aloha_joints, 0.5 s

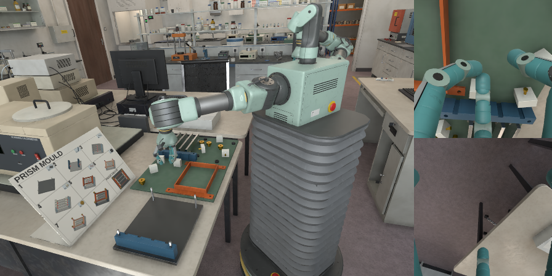R joints 107 66 -64 134 -114 148 153, 285 -300 372, 0 0 -100, 72 70 0, 142, tips 0 -82 147, 71 41 147, -71 41 147. L joints 110 86 -128 111 -121 85 78, 346 497 96, 1 1 -100, 22 98 1, 23, tips 0 39 146, 9 -5 147, -8 -5 146. Torso joints 350. Base. Camera -598 861 692, 76 -47 -44, -55 -84 -6
[1.912, 1.505, -2.242, 1.936, -2.114, 1.484, 1.366, 0.16, 0.000, 0.039, 0.146, 0.009, -0.005, 0.147, -0.008, -0.005, 0.146, 1.863, 1.150, -1.124, 2.345, -1.993, 2.576, 2.676, 1.00, 0.000, -0.082, 0.147, 0.071, 0.041, 0.147, -0.071, 0.041, 0.147, 0.350, 0.000, 0.000, 0.000]

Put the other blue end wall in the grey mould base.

[1.655, 1.146, -2.013, 1.760, -2.019, 1.428, 2.238, 0.16, 0.000, 0.040, 0.146, 0.009, -0.005, 0.146, -0.008, -0.005, 0.146, 1.860, 1.150, -1.117, 2.346, -1.994, 2.580, 2.676, 1.00, 0.000, -0.082, 0.147, 0.071, 0.041, 0.147, -0.071, 0.041, 0.147, 0.350, 0.000, 0.000, 0.000]
